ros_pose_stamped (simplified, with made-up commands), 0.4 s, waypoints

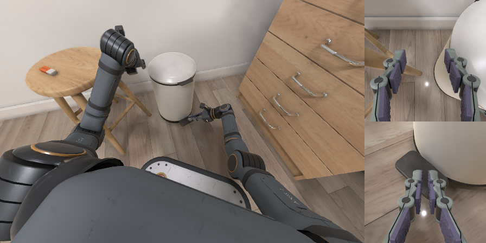R 553 108 76, -5 80 -60, 100 7 1, 7. L 516 378 405, 60 39 -70, 57 -82 3, 55. Camera 118 23 733, 50 17 -85, 32 -95 0
right_pose: {position: {x: 0.5530, y: 0.1077, z: 0.0763}, orientation: {x: -0.608, y: -0.656, z: -0.310, w: 0.323}}
right_gripper: {position: 0.0075}
left_pose: {position: {x: 0.5161, y: 0.3784, z: 0.4046}, orientation: {x: -0.878, y: -0.283, z: -0.373, w: 0.102}}
left_gripper: {position: 0.0548}

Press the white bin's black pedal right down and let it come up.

right_pose: {position: {x: 0.5527, y: 0.0534, z: 0.1137}, orientation: {x: -0.606, y: -0.688, z: -0.267, w: 0.296}}
right_gripper: {position: 0.0547}
left_pose: {position: {x: 0.5160, y: 0.3784, z: 0.4045}, orientation: {x: -0.878, y: -0.283, z: -0.373, w: 0.102}}
